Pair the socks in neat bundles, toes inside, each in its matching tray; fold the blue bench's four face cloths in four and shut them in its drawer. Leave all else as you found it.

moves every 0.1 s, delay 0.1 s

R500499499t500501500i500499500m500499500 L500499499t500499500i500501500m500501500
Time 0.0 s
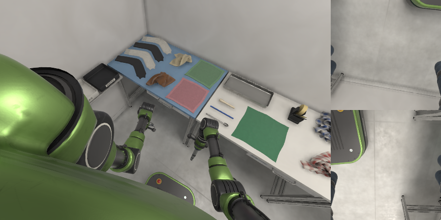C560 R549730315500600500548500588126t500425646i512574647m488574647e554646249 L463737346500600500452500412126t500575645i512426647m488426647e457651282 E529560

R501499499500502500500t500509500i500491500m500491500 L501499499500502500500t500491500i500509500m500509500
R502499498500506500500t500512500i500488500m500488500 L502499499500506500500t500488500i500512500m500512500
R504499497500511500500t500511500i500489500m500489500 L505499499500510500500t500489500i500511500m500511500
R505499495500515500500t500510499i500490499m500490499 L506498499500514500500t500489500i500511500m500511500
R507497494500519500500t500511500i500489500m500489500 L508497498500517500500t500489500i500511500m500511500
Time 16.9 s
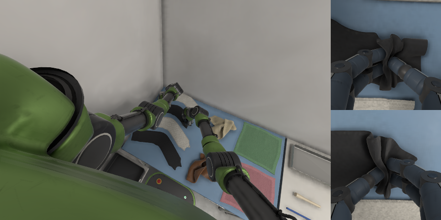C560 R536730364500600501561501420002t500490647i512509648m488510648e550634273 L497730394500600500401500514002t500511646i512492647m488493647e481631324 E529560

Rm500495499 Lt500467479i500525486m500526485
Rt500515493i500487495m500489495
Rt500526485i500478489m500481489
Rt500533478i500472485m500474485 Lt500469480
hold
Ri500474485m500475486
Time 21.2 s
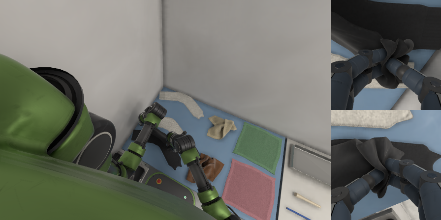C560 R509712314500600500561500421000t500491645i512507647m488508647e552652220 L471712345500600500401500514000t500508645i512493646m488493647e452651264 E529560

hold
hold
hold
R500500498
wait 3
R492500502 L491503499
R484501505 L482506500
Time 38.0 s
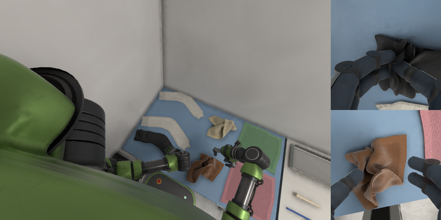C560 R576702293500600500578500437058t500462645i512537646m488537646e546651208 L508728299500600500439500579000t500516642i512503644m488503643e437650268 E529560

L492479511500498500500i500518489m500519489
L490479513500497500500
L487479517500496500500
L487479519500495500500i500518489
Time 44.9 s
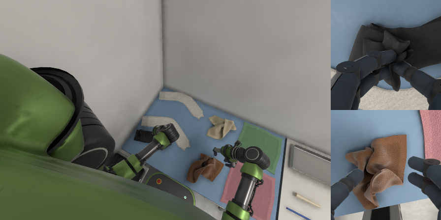C560 R576702293500600500578500437058t500462645i512537646m488537646e546651208 L489720327500600499420501560000t500516642i512504644m488503644e441649258 E529560

L489514509501496500500
L492513507500496500500
L495513505500496500500
L497509502
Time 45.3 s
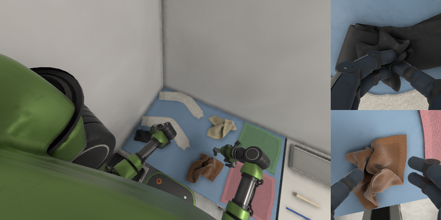C560 R576702293500600500578500437058t500462645i512537646m488537646e546651208 L486725331500600500417500556000t500516642i512504644m488503644e443650259 E529560

L498505500
hold
hold
hold
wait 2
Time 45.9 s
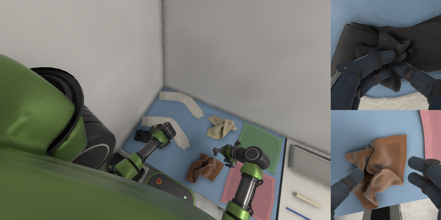C560 R576702293500600500578500437058t500462645i512537646m488537646e546651208 L485727331500600500416500555000t500516642i512504644m488503644e444650259 E529560

L499500500
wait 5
Lt500484494i500507495m500507495
Lt500500501i500485501m500486501
Lt500511503i500473502m500477502
Lt500515504i500473503m500470503
Lt500514503i500476502m500476502
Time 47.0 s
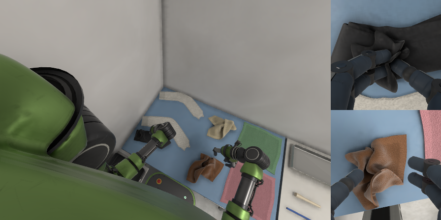C560 R576702293500600500578500437058t500462645i512537646m488537646e546651208 L485727331500600500416500555006t500517643i512493644m488494644e444650259 E529560

Lt500506501i500488501m500487501
Li500494500m500496500
Li500497500
hold
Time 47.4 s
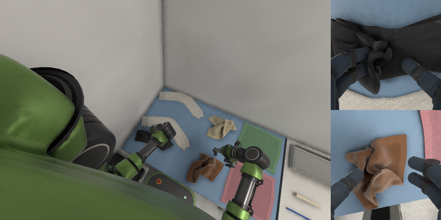C560 R576702293500600500578500437058t500462645i512537646m488537646e546651208 L485727331500600500416500555040t500530646i512472646m488472647e444650259 E529560

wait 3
Li500500501
hold
L499497499
L499494499i500501500
L499492499
L499490499
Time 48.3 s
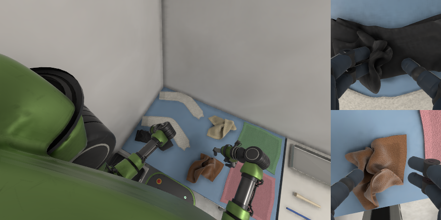C560 R576702293500600500578500437058t500462645i512537646m488537646e546651208 L485726331500600500416500555041t500529646i512471647m488472647e444650259 E529560

L499489500
L498488500500499500500
L497488501500497500500
L494487501500495500500
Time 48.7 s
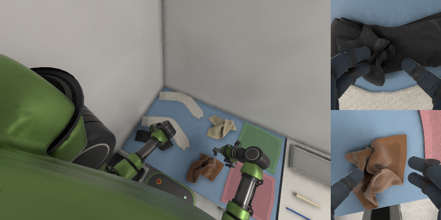C560 R576702293500600500578500437058t500462645i512537646m488537646e546651208 L485722331500600500416500554041t500529646i512472647m488472647e444650259 E529560

L491486502500494500500
L487485503500493500500
L483484504501492500500
L479483504501492500500
